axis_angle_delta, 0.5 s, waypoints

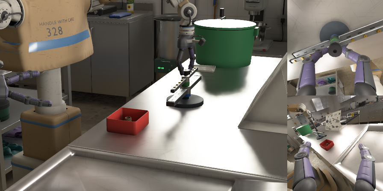R 371 -463 223, 56 82 -14, 75 -57 -34, 126, tips 0 -74 146, 0 74 147. L 487 253 134, 0 0 -100, -17 -99 0, 31, tips 0 24 145, 0 -24 146. Base. Camera 1250 -1435 585, -47 83 -29, 87 49 0

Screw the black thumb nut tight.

right position: 0.0 0.0 0.0; rotation: -0.91 0.13 -0.39 0.1
left position: 0.0 0.1 0.0; rotation: 0.00 0.01 -1.00 17.3; gripper: 3.3; thumb: 0.0 0.2 0.0; index: 0.0 -0.2 0.0
base: 0.0 0.0 0.0
